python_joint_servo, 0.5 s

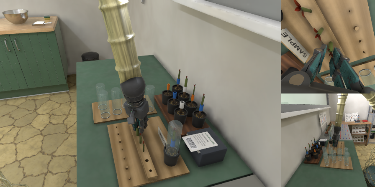R joints 129 7 -16 121 -71 14 51, 623 -382 71, 22 2 -98, -11 99 0, 20. Torso joints 720. Base. Camera 133 -760 644, 66 51 -55, 62 -79 1
arm.servo_j([2.247, 0.120, -0.283, 2.116, -1.244, 0.238, 0.894])
arm.gripper.move(0.020)
torso.move(0.720)
base.move(0.000, 0.000, 0.000)

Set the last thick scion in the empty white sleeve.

arm.servo_j([2.351, 0.181, -0.253, 2.141, -1.496, 0.142, 1.101])
arm.gripper.move(0.019)
torso.move(0.719)
